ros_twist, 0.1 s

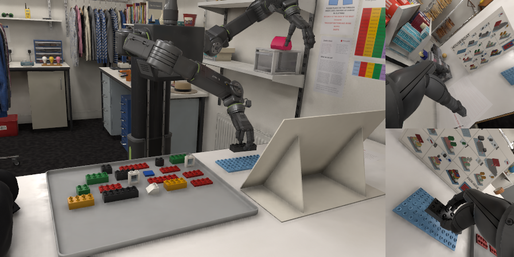R 533 27 71, 0 0 -100, 98 -20 0, 26, tips 13 20 104, 20 58 105, 5 58 105, -9 36 47, -18 36 43. L 499 301 423, 0 0 -100, -100 0 0, 81, tips 13 10 103, 18 -89 104, 3 -89 105, -11 -90 102, -24 -88 86. Base. Camera 1326 -808 471, -76 58 -29, 59 81 5

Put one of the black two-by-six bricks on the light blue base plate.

right_twist: {linear: {x: 0.003, y: 0.012, z: -0.051}, angular: {x: 0.00, y: 0.00, z: 0.00}}
right_gripper: {position: 0.011}
right_thumb: {thumb_x: 0.000, thumb_y: 0.000, thumb_z: 0.000}
right_index: {index_x: 0.000, index_y: 0.000, index_z: 0.000}
right_middle: {middle_x: 0.000, middle_y: 0.000, middle_z: 0.000}
right_ring: {ring_x: 0.000, ring_y: 0.000, ring_z: 0.000}
right_little: {little_x: 0.000, little_y: 0.000, little_z: 0.000}
left_twist: {linear: {x: 0.000, y: 0.000, z: 0.000}, angular: {x: 0.00, y: 0.00, z: 0.00}}
left_gripper: {position: 0.081}
left_thumb: {thumb_x: 0.000, thumb_y: 0.000, thumb_z: 0.000}
left_index: {index_x: 0.000, index_y: 0.000, index_z: 0.000}
left_middle: {middle_x: 0.000, middle_y: 0.000, middle_z: 0.000}
left_ring: {ring_x: 0.000, ring_y: 0.000, ring_z: 0.000}
left_little: {little_x: 0.000, little_y: 0.000, little_z: 0.000}
cmd_vel: {linear: {x: 0.000, y: 0.000}, angular: {z: 0.00}}
